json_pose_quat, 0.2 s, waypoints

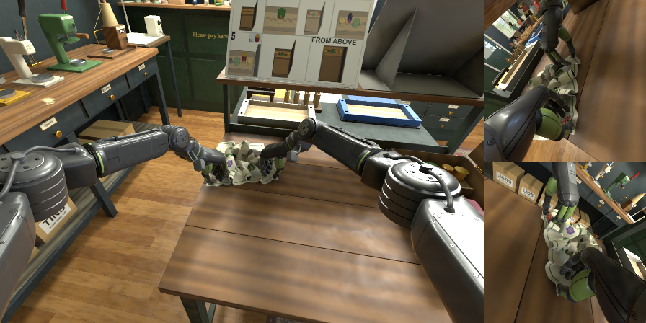R 664 -80 15, 0 -2 -100, 50 86 -1, 15, tips 14 30 125, 21 61 125, 4 59 125, -12 59 122, -28 61 109. L 633 104 15, 1 1 -100, -59 81 0, 18, tips 14 -30 125, 21 -64 125, 4 -61 125, -13 -61 122, -28 -62 109. Base. Head 0 40. Camera 107 25 538, 76 -1 -64, 0 -100 2
{"right": {"position": [0.664, -0.080, 0.015], "rotation": [0.003, 0.260, 0.965, -0.008], "gripper": 0.015, "thumb": [0.014, 0.030, 0.125], "index": [0.021, 0.061, 0.125], "middle": [0.004, 0.059, 0.125], "ring": [-0.012, 0.059, 0.122], "little": [-0.028, 0.061, 0.109]}, "left": {"position": [0.633, 0.104, 0.015], "rotation": [0.007, -0.308, 0.951, 0.004], "gripper": 0.018, "thumb": [0.014, -0.030, 0.125], "index": [0.021, -0.064, 0.125], "middle": [0.004, -0.061, 0.125], "ring": [-0.013, -0.061, 0.122], "little": [-0.028, -0.062, 0.109]}, "base": [0.000, 0.000, 0.000], "head": [-0.001, 0.699]}

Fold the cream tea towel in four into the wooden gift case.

{"right": {"position": [0.666, -0.076, 0.011], "rotation": [0.002, 0.260, 0.966, -0.007], "gripper": 0.000, "thumb": [0.015, 0.038, 0.125], "index": [0.021, 0.053, 0.125], "middle": [0.004, 0.051, 0.125], "ring": [-0.012, 0.051, 0.122], "little": [-0.028, 0.053, 0.109]}, "left": {"position": [0.633, 0.102, 0.009], "rotation": [0.007, -0.309, 0.951, 0.000], "gripper": 0.003, "thumb": [0.015, -0.038, 0.125], "index": [0.021, -0.057, 0.126], "middle": [0.004, -0.053, 0.125], "ring": [-0.013, -0.052, 0.122], "little": [-0.027, -0.056, 0.109]}, "head": [-0.001, 0.712]}
